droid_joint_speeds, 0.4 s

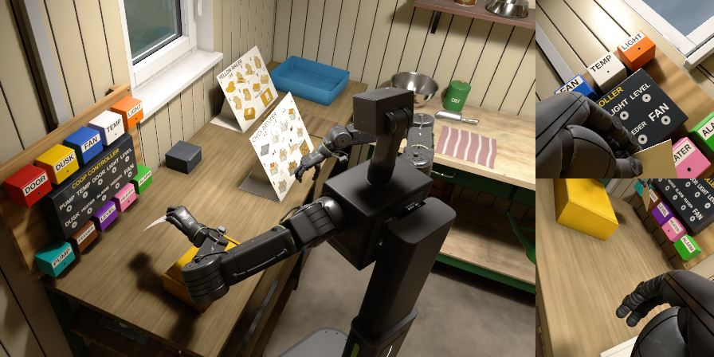R joints 80 63 -92 125 87 -42 -10, 421 -114 161, 3 8 -100, 35 93 9, 44, tips 13 11 104, 20 67 105, 5 68 105, -8 34 56, -18 33 50. L joints 27 90 -66 125 -48 -64 128, 492 409 196, 81 20 -54, -53 -13 -84, 0, tips 13 -34 104, 20 -44 105, 5 -45 105, -9 -35 49, -18 -34 45. Torso joints 795. Base. Camera -461 827 1210, 59 -50 -64, -60 -79 6

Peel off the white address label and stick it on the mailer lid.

[-0.01, 0.01, 0.00, -0.01, 0.02, 0.01, -0.03, 0.45, 0.000, 0.000, 0.000, 0.000, 0.000, 0.000, 0.000, 0.000, 0.000, 0.000, 0.000, 0.000, 0.000, 0.000, 0.000, 0.01, -0.01, 0.01, 0.00, 0.01, 0.00, -0.03, 1.00, 0.000, 0.000, 0.000, 0.000, 0.000, 0.000, 0.000, 0.000, 0.000, 0.000, 0.000, 0.000, 0.000, 0.000, 0.000, 0.000, -0.149, 0.181, 0.547]
